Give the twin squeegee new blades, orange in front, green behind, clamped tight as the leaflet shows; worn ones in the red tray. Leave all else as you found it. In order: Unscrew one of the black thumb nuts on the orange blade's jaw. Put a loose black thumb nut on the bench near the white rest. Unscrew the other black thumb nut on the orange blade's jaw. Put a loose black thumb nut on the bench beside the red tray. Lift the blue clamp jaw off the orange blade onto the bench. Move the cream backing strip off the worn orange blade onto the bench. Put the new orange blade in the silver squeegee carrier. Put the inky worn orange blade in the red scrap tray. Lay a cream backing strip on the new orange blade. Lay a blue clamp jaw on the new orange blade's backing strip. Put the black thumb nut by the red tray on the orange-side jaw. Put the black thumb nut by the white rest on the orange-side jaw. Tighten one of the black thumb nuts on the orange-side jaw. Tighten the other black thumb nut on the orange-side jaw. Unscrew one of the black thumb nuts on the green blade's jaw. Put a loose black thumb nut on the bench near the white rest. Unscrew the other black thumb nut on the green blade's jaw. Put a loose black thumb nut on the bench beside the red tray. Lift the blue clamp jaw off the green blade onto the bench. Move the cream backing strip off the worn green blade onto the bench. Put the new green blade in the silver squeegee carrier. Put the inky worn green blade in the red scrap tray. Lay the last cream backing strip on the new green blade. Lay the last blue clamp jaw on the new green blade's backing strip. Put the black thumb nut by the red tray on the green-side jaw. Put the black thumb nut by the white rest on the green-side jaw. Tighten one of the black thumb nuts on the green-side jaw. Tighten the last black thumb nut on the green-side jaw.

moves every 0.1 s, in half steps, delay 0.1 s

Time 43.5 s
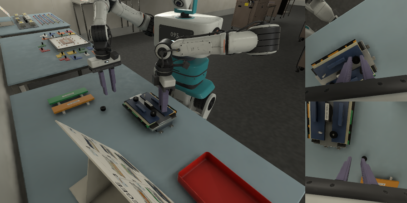C536 R451613426501600500420500440032e443526498 L512621405500600500527500404026e583539385

L555468456
L584498435e597516497
L595518424e609530500
L597528423e602536508
L597532425e595536515
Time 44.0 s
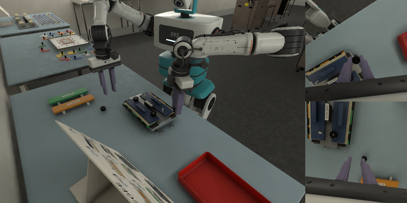C536 R451613426501600500420500440032e443526498 L528616392499600500527500404026e603542384

L595530426
L589530430
L578536436
L560542450
L542546467
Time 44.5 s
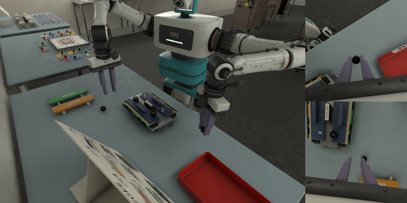C536 R451613426501600500420500440032e443526498 L553626372500600500527500404026e626553390

L522544482
L507540495500498500514
L498524500
L498506502
hold
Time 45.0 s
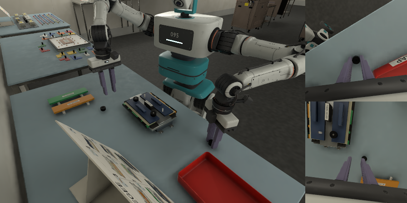C536 R451613426501600500420500440032e443526498 L559636368500600500527500404026e629557391

hold
hold
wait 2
L500472500500504500507
L498444502500514500500e504480504
L485438508500544500500
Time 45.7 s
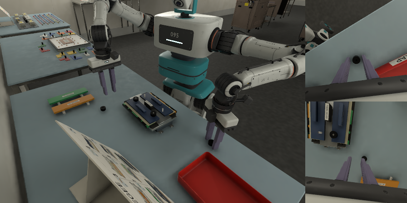C536 R451613426501600500420500440032e443526498 L559634368500600500526500404040e630557391

L474444515500574500500
L467454520500588500500
L463460524500590500500
L459466524500586500500e467476488
L459468524500582500500e467472490
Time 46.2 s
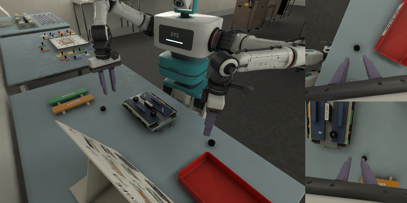C536 R451613426500600500420500440032e443526498 L552619372500600500462500408047e625552389

L465472520500566500500
L474480515500546500500
L487490509500524500500
L496496504
hold
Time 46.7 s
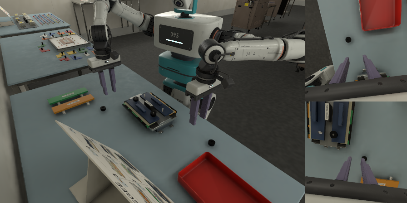C536 R451613426501600500420500440032e443526498 L544613377500600500420500440047e618547387

hold
R532498498
R571498496
R603496494
R620496492
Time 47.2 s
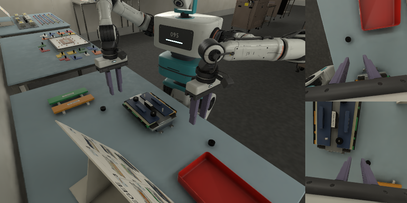C536 R461612425500600500420500440032e446524497 L544613377500600500420500440047e618547387

R628496490e559476460
R630496491500500500500
R624502492
R612510493
R581528495
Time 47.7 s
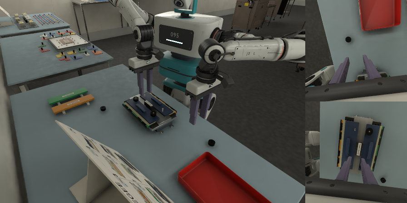C536 R496612422500600500420500440032e461519486 L544613377500600500420500440047e618547387

R551544496
R522550499
R506544499500500500468
R500526500
hold
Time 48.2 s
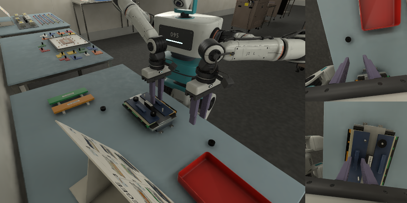C536 R505623422500600501420500440032e468523478 L544613377500600500420500440047e618547387

hold
hold
hold
R500496500
R500480500
R500464500
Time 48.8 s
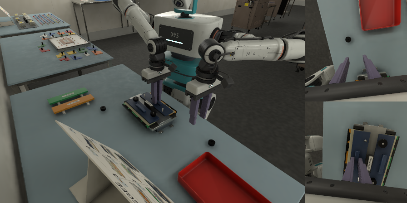C536 R505623422500600500420500440014e468523478 L544613377500600500420500440047e618547387

R500460500e502480514
R500464500e503482512
R500476498e501490508
Re500498502
hold
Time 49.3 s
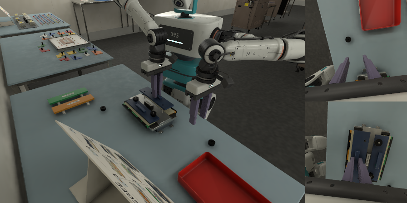C536 R505615422500600500420500440014e468519481 L544613377500600500420500440047e618547387

hold
R494484521500488500500 L483500526
R487472545500470500500 L463498556
R470482573500448498500 L444496582
R453502595500428498500e426492568 L435496597e431468490
R439516594500414500500 L430496603e418464493
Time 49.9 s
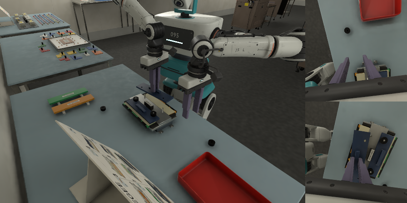C536 R502611431500600500436500423014e461517488 L536612388500600500420500440047e611544386

R428522582502408500500 L430496605e410464498
R416526565502406500500 L432500605e403466505
R406530550502408500500 L432504601e400472511
R405536536502418502500 L442514588e408484512
R415544521500428502500 L454530569e422498511
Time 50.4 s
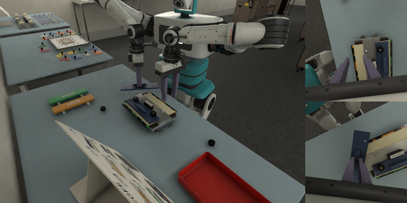C536 R481618452501600500517499401014e438525509 L518612417500600499420500440047e585534387

R439550509500444500500 L474548537e451512504
R463554504500460500500 L493558511
R484548500500478502500 L502550500
R496540500500492502519 L502536498
R500522498 L500518500
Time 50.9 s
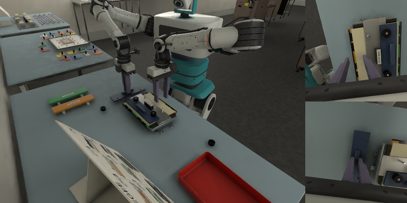C536 R466632455501600500559500419014e430536515 L511624426500600500420500440047e572537387

R500506500
hold
hold
hold
hold
L506502503
